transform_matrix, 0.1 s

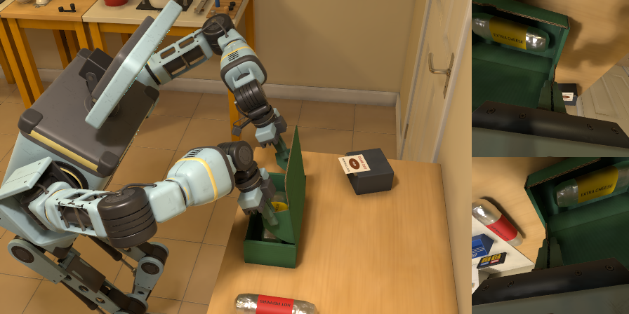R 591 -116 165, 44 -2 -90, 6 100 1, 2. L 582 134 172, 45 1 -90, -2 100 0, 2. Base. Camera 754 -1032 1132, -20 75 -63, 97 22 -5
right matrix: -0.896 0.055 0.441 0.591 0.054 0.998 -0.015 -0.116 -0.441 0.010 -0.898 0.165; gripper: 0.002
left matrix: -0.895 -0.019 0.446 0.582 -0.018 1.000 0.007 0.134 -0.446 -0.002 -0.895 0.172; gripper: 0.002
base: 0.000 0.000 0.000

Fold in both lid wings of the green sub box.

right matrix: -0.833 0.099 0.545 0.581 0.093 0.995 -0.038 -0.111 -0.546 0.019 -0.838 0.154; gripper: 0.000
left matrix: -0.832 -0.064 0.551 0.572 -0.068 0.998 0.012 0.130 -0.550 -0.027 -0.835 0.161; gripper: 0.000
